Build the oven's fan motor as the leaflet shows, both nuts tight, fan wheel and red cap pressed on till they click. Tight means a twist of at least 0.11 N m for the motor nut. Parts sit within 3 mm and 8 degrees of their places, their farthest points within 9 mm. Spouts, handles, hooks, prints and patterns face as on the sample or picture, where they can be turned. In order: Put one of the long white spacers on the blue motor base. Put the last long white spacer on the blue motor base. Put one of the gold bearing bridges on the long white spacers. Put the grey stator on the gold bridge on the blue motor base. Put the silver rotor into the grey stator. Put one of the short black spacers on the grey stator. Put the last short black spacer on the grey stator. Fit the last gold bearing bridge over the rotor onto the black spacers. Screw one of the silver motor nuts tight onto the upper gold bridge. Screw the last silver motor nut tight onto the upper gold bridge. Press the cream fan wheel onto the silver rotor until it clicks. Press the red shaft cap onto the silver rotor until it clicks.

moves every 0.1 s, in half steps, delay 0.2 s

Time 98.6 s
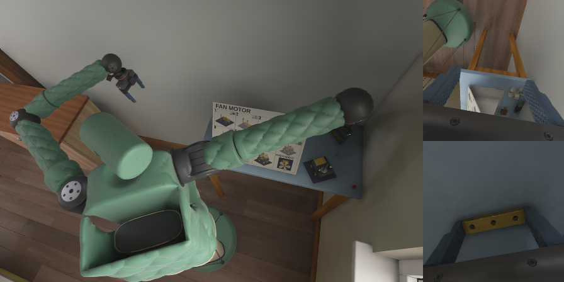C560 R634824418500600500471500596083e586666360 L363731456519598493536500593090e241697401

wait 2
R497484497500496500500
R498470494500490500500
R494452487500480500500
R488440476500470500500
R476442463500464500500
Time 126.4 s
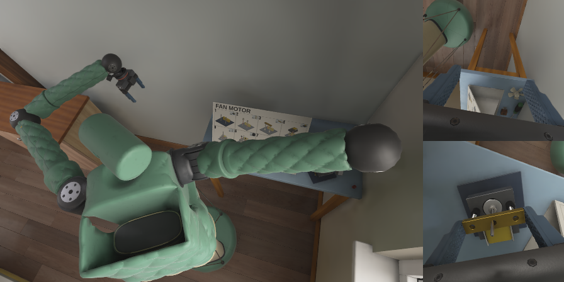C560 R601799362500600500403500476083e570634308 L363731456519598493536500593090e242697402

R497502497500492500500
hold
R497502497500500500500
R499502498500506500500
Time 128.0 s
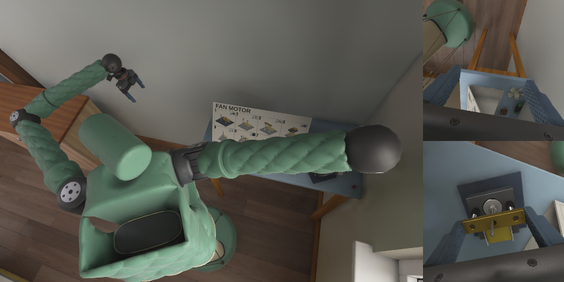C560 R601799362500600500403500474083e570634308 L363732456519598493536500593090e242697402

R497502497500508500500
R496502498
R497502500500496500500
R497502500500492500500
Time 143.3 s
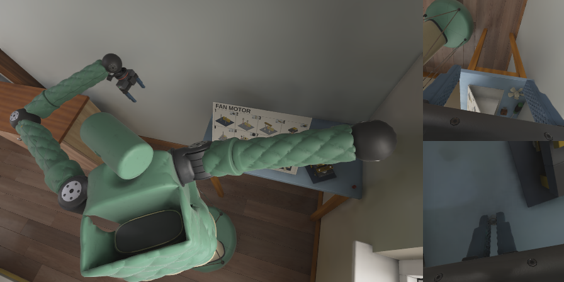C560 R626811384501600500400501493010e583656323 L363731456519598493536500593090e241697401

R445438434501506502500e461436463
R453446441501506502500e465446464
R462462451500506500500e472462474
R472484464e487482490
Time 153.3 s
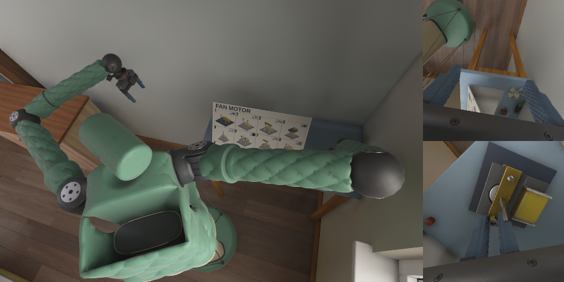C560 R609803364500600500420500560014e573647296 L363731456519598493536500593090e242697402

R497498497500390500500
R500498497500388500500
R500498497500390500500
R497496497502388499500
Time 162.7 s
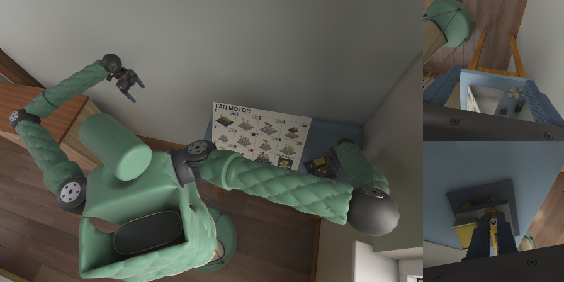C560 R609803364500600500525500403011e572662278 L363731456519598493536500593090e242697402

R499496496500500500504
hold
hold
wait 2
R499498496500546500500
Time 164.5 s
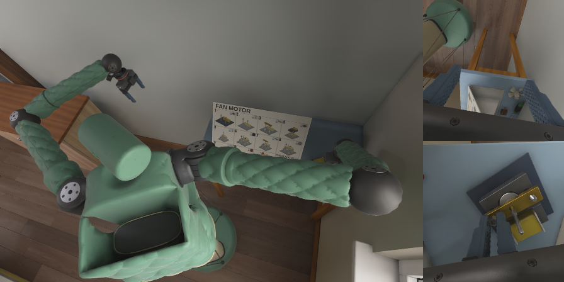C560 R609803364500600500402500519010e573653288 L363731456519598493536500593090e242697402

R499506496500614500500
R499506496500612500500e508478553
R499506496500610500500
R499506496500612500500
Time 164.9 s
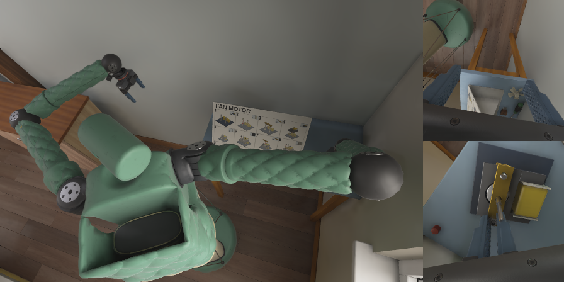C560 R609803364500600501446500584010e574647296 L363731456519598493536500593090e242697402

R499506496500614500500
R499506496500614500500
R499506496500612500500
R499506496498610501500
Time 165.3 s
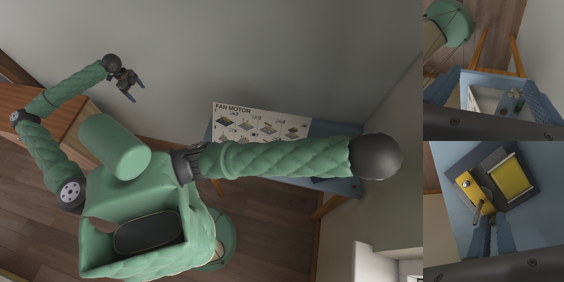C560 R609803364500600501524499597010e574641306 L363731456519598493536500593090e242697402

R499506496498612501500
R499506496499612498500
R499506496499612498500
R499506496499612498500
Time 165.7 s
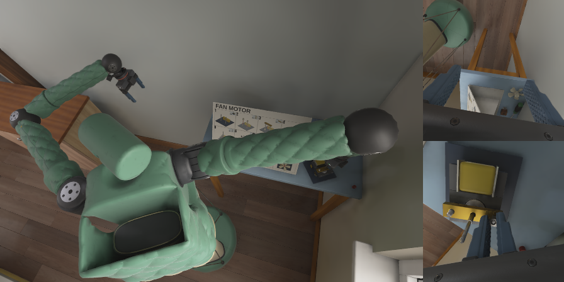C560 R609803364500600501586500551010e573635319 L363731456519598493536500593090e242697402

R499506496500604500500
R499502496500566500500
R499498496500526500510
R499498496499506498504
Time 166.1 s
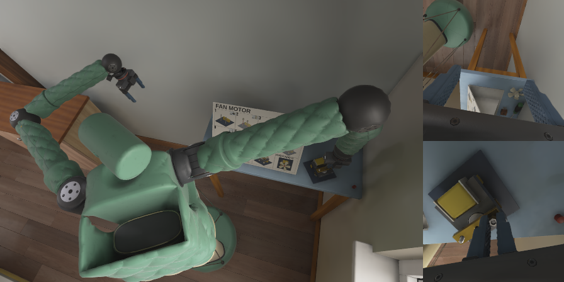C560 R609803364500600501598500478010e572631334 L363732456519598493536500593090e242697402

hold
hold
hold
R497494497
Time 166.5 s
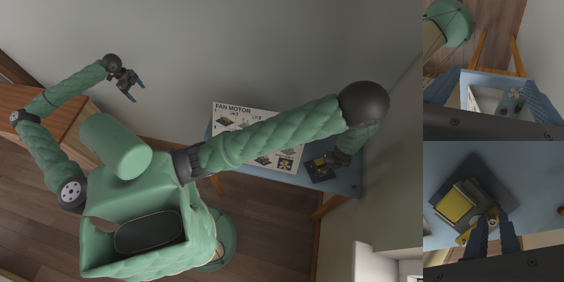C560 R609804363501600500596499473014e572631337 L363731456519598493536500593090e242697402

hold
hold
hold
R500498497500456500500
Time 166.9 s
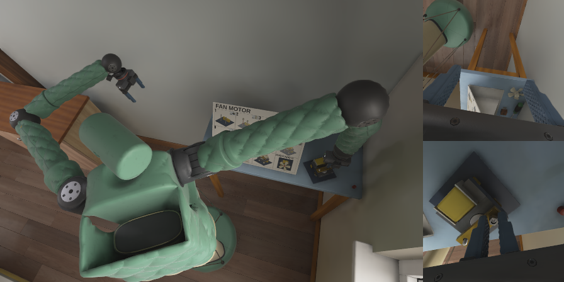C560 R609803364501600500596499473014e572630337 L363731456519598493536500593090e241697402

R499498498500410500500
R497496497500388500500
R497496497500388500500
R499498496500392500500
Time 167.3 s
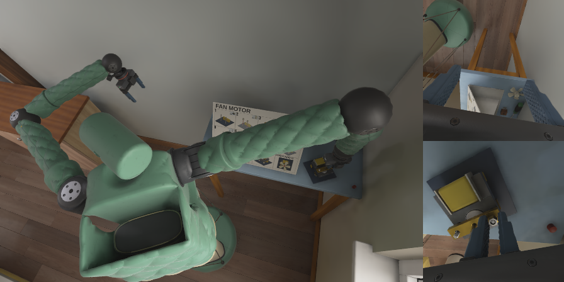C560 R609804364501600500599499514014e572631332 L363731456519598493536500593090e242697402

R499498498500388500500
R499496498500388500500
R499498498500390500500
R499498498500390500500
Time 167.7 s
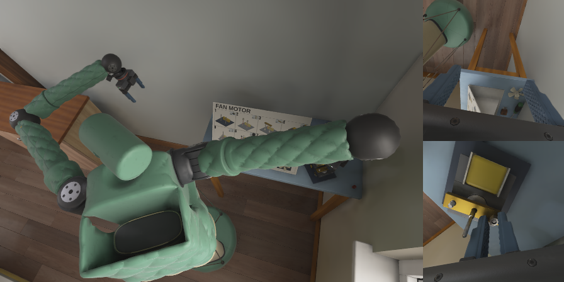C560 R609803363501600501558499581014e573636316 L363731456519598493536500593090e241697402

R499496498500390500500
R497496497499390498500
R497498497499388498500
R499498498500388500500
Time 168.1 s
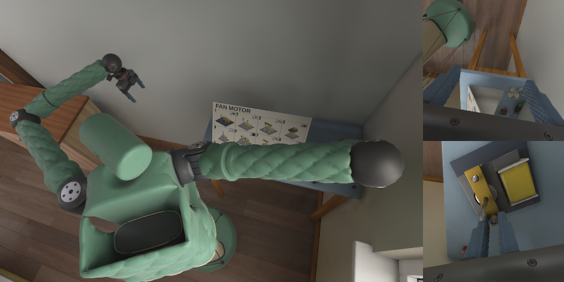C560 R609803364500600501483499599014e574643302 L363731456519598493536500593090e242697402

R499496498498388501500
R499496498500388500500e503536466
R499498498500388500500
R499498496500390500500
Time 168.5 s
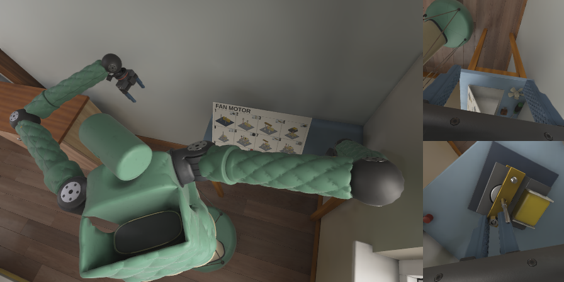C560 R609803364500600500417500555014e573649293 L363731456519598493536500593090e242697402

R499496496500392500500
R499496498500390500500e503528479
R499496498499388498500
R499498498500390500500
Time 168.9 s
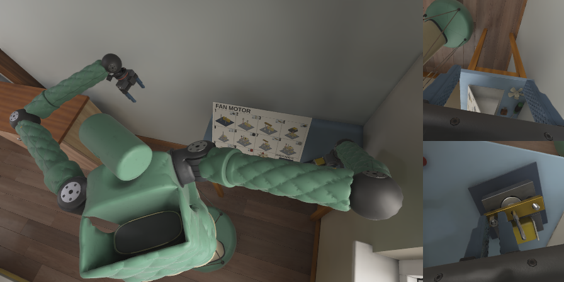C560 R609803363500600500402500479014e573654286 L363731456519598493536500593090e242697402

R497498497500388500500e502526487
R497498497500388500500
R497496497500390500500
R500496497500388500500e504522492
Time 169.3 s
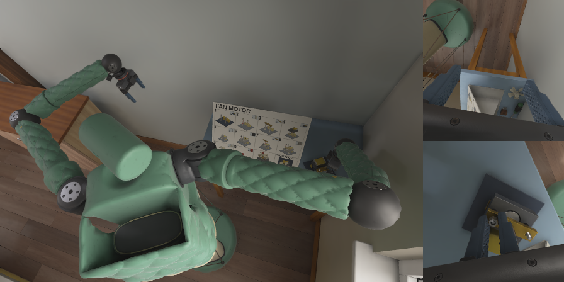C560 R609804363500600500448500415014e572659281 L363732456519598493536500593090e242697402

R500496497500398500500
R499496498502434499500
R497496497
R497498497500496500500
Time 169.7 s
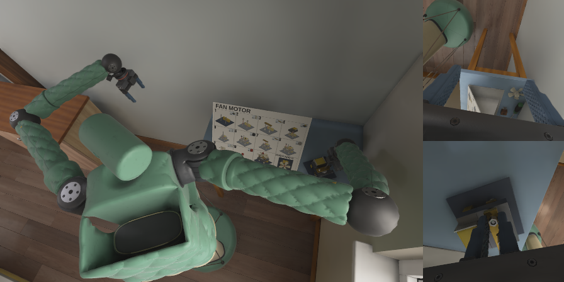C560 R609803364500600500520500402014e572662278 L363731456519598493536500593090e242697402

R497498497500500500492
hold
hold
hold
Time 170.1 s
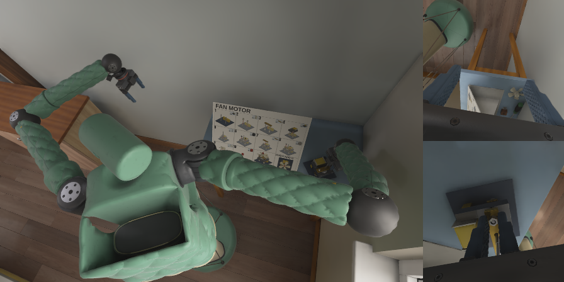C560 R609803364501600500525500403012e572663278 L363731456519598493536500593090e242697402

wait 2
R500498497500546500504e506502510
R500500497500590500500
R500500497500608500500
R500502497500610500500e509490526
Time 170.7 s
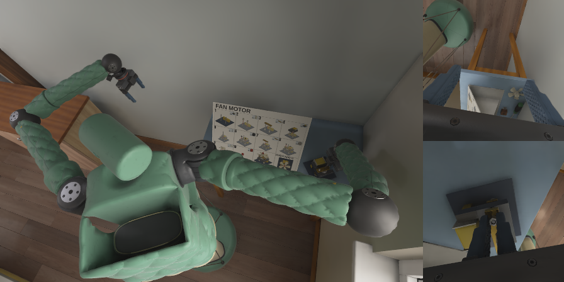C560 R609803364501600500513500401010e572663278 L363731456519598493536500593090e242697402

R500504497500610500500
R499504496500612500500
R499506496500610500500e510490528
R499506496500612500500
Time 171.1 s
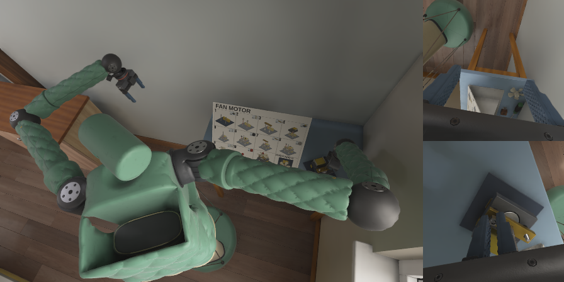C560 R609804364501600500438501421010e572659281 L363732456519598493536500593090e242697402

R499506496500612500500
R499508496500610500500
R499508496500610500500e510486536
R499508496500612500500e510488536
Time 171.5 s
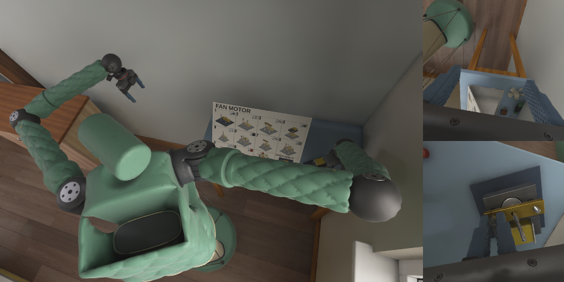C560 R609804364501600500401501490010e573655286 L363731456519598493536500593090e242697402

R499508496500612500500
R499508496500610500500
R497508497500610500500
R497508497500610500500
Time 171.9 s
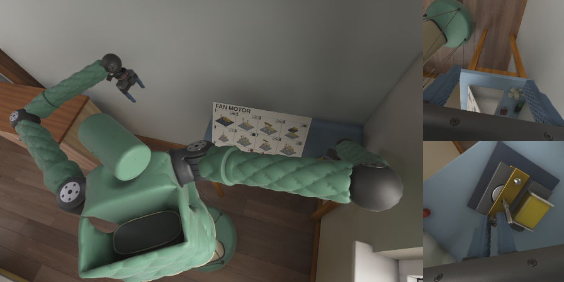C560 R609804364501600500424500565010e574651292 L363732456519598493536500593090e242697402

R497508497500612500500
R497508497500612500500
R497508497500612500500
R497508497500610500500e506480566
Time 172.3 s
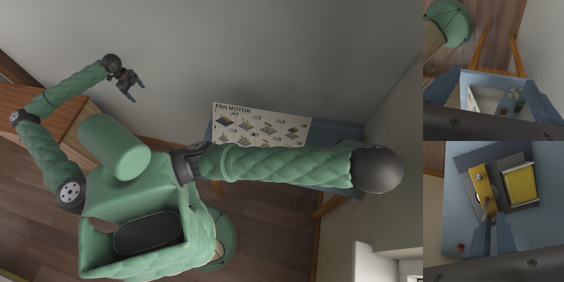C560 R609804364500600500493500600010e574645301 L363731456519598493536500593090e242697402

R497508497500610500500e504480570
R497508497500612500500
R497508497500610500500
R497508497500612500500
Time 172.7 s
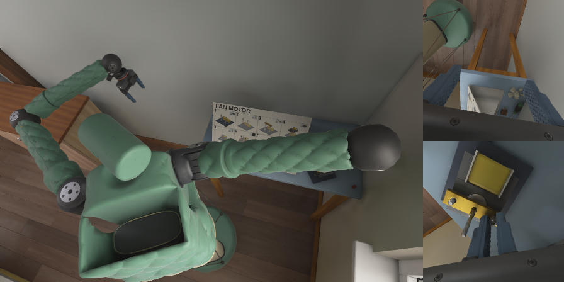C560 R609804364500600500568500574010e574639312 L363732456519598493536500593090e242697402

R497508497500612500500
R497506497500606500500
R497502497499568498500
R497498497499526498510
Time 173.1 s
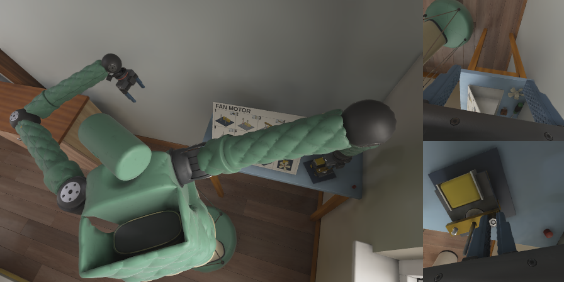C560 R609804364500600500600500503010e573634326 L363731456519598493536500593090e242697402

R497498497500504500504
hold
hold
hold
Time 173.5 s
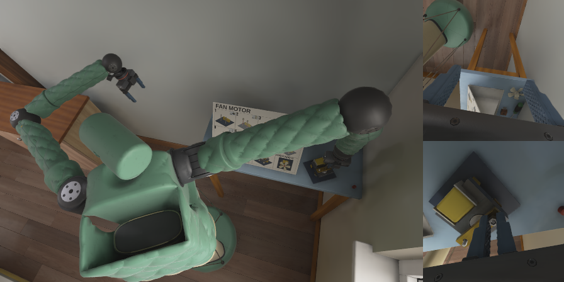C560 R609804364500600500596500473014e572632332 L363732456519598493536500593090e242697402

R499496498
hold
hold
hold
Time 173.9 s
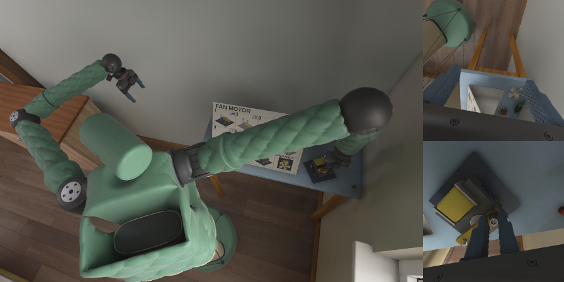C560 R609804364500600500596500473014e572632332 L363731456519598493536500593090e241697402

R499496496500456500500
R499494496500412500500
R499494496500390500500
R499496496500390500500
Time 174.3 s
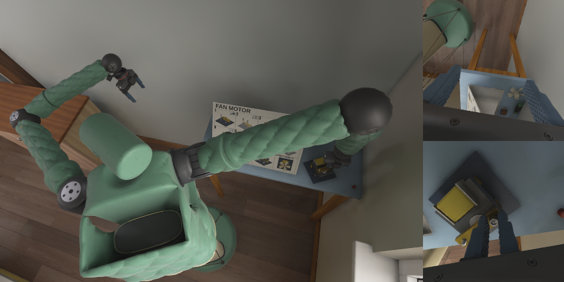C560 R609804364500600500599500484014e573632330 L363731456519598493536500593090e242697402

R499498498500390500500
R499498498500390500500
R499498498500388500500
R497498500500388500500
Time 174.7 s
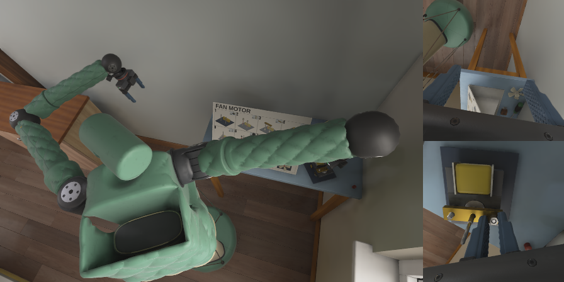C560 R609803363500600500580500560014e573637316 L363731456519598493536500593090e241697402

R499496498500388500500
R497496497500390500500
R497496497500390500500
R499498498500390500500
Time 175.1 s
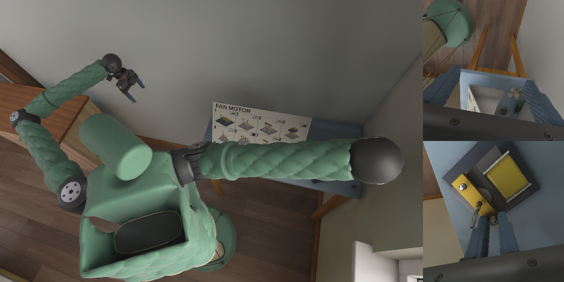C560 R609804364500600500512500599014e574643302 L363731456519598493536500593090e242697402

R500498497500390500500
R499498498500388500500e503536466
R499498498500390500500
R497496497500390500500
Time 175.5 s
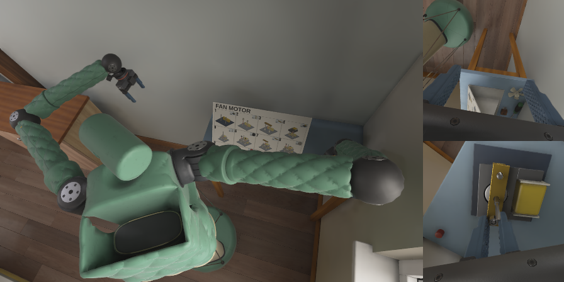C560 R609804363500600500437500577014e573649293 L363731456519598493536500593090e242697402

R499496496499392498500
R499496498500388500500e504528483
R499498498500390500500
R499498498500390500500
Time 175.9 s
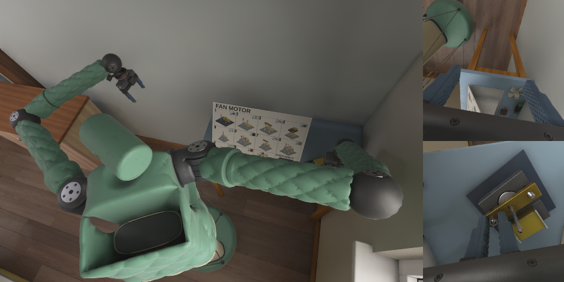C560 R609804363500600500400500509014e573655286 L363731456519598493536500593090e242697402

R497498497500388500500e502524487
R497496497500388500500
R497496497500390500500
R500496497500388500500e504520492
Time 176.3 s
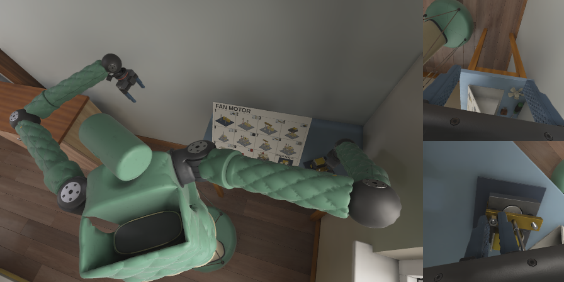C560 R609804364500600500425500434014e572659281 L363731456519598493536500593090e242697402

R500496497500390500500
R499498498502398499500
R497498497502434499500e503514497
R497496497500476500500
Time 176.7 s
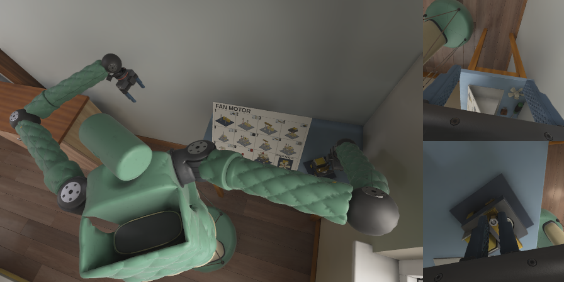C560 R609803364500600500496500400014e572663278 L363731456519598493536500593090e242697402

hold
R499498498500500500492
hold
hold
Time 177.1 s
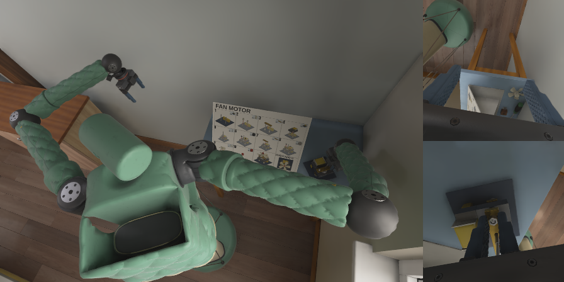C560 R609803363500600500525500403014e572664277 L363731456519598493536500593090e242697402

hold
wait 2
R499498498500544500504
R499500498500586500500e508494519
R499502498502604499500
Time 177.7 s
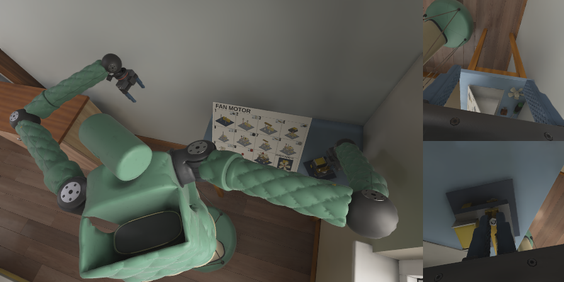C560 R609804364500600500525500403010e572664277 L363731456519598493536500593090e242697402

R499502496502606499500e507492520
R499504496500606500500
R499504496500608500500e509494523
R497506497500608500500
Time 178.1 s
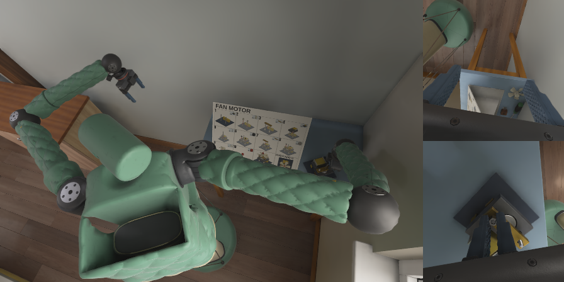C560 R609804364501600501458501409010e572661279 L363731456519598493536500593090e242697402

R497506497500608500500
R497508497500606500500e510492531
R497508497500606500500
R497508497501606502500
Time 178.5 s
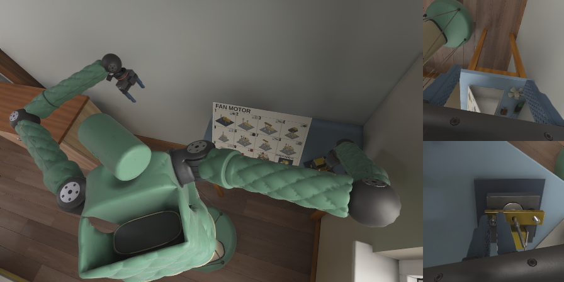C560 R609804364501600500406501465010e573658283 L363731456519598493536500593090e242697402

R499508496501608502500
R497508497500608500500e510486536
R497508497500608500500
R497508497500606500500
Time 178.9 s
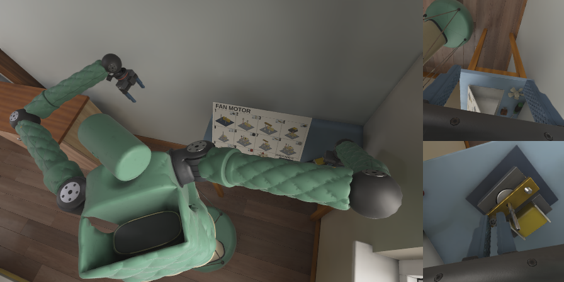C560 R609804364500600501408500540010e573654288 L363731456519598493536500593090e242697402

R497508497500606500500
R497508497500608500500
R497508497500604500500e507482546
R497508497500596500500e507484546
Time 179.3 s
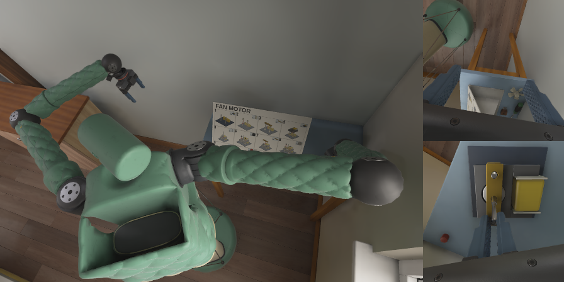C560 R609804364501600500463500593010e574649295 L363731456519598493536500593090e242697402

R497508497500586500500e507484549
R497508497500582500500e508484556
R497508497500580500500
R497508497500580500500
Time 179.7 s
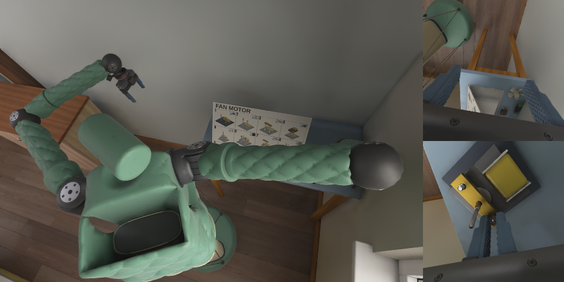C560 R609804364501600500531500595010e574644302 L363731456519598493536500593090e242697402

R497508497500580500500
R497508497500580500500
R497508497500580500500
R497508497500578500500
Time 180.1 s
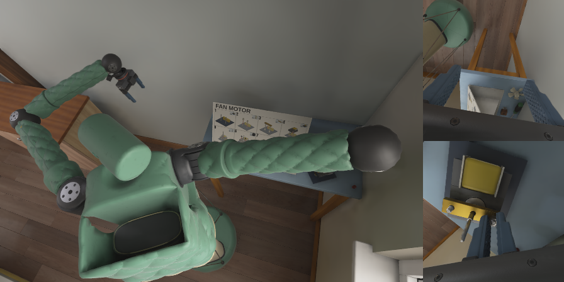C560 R609804364500600500579500562010e574639312 L363731456519598493536500593090e242697402

R497508497500580500500
R497508497502580499500
R497506497500576500500
R497502497500548500500
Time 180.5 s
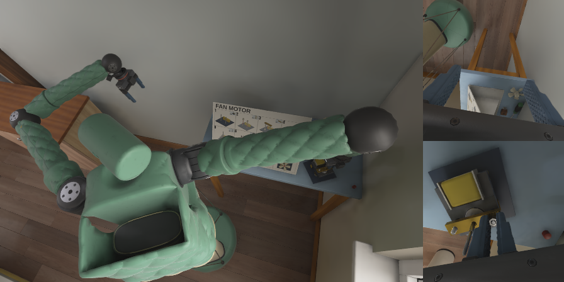C560 R609804364500600500600500509010e574635322 L363731456519598493536500593090e242697402

R497498497500518500510
R499498496500502500504
hold
hold
